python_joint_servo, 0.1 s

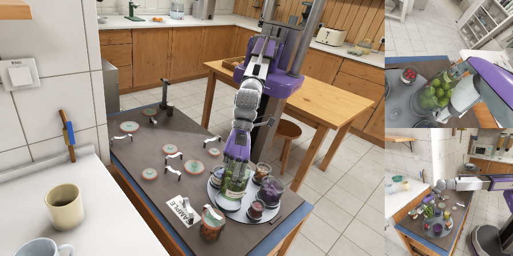R joints -21 89 228 5 -52 -9, 804 318 163, -1 0 -100, 89 46 -1, 81, tips 15 -1 123, 23 100 120, 6 91 123, -8 28 64, -17 31 57. Torso joints 702. Base. Camera 1367 521 674, -69 -49 -54, -63 77 11
arm.servo_j([-0.363, 1.547, 0.228, 0.094, -0.912, -0.151])
arm.gripper.move(0.081)
arm.move_thumb(0.015, -0.001, 0.123)
arm.move_index(0.023, 0.100, 0.120)
arm.move_middle(0.006, 0.091, 0.123)
arm.move_ring(-0.008, 0.028, 0.064)
arm.move_little(-0.017, 0.031, 0.057)
torso.move(0.702)
base.move(0.000, 0.000, 0.000)

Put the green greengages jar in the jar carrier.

arm.servo_j([-0.363, 1.520, 0.227, 0.097, -0.880, -0.156])
arm.gripper.move(0.066)
arm.move_thumb(0.017, 0.024, 0.122)
arm.move_index(0.023, 0.091, 0.122)
arm.move_middle(0.006, 0.079, 0.122)
arm.move_ring(-0.008, 0.029, 0.063)
arm.move_little(-0.016, 0.031, 0.058)
